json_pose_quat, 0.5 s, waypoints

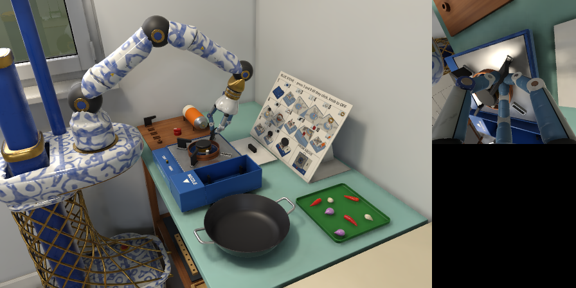R 499 -87 117, -38 15 -91, 61 -70 -37, 3, tips 0 -15 147, 7 3 145, -6 3 145. Base. Camera 54 -1198 738, 32 81 -50, 92 -39 -5
{"arm": {"position": [0.499, -0.087, 0.117], "rotation": [0.144, -0.910, -0.357, 0.155], "gripper": 0.003, "thumb": [0.000, -0.015, 0.147], "index": [0.007, 0.003, 0.145], "middle": [-0.006, 0.003, 0.145]}, "base": [0.000, 0.000, 0.000]}

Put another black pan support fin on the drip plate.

{"arm": {"position": [0.505, -0.085, 0.112], "rotation": [0.141, -0.911, -0.358, 0.151], "gripper": 0.000, "thumb": [0.000, 0.000, 0.139], "index": [0.002, -0.007, 0.139], "middle": [-0.002, -0.008, 0.140]}}
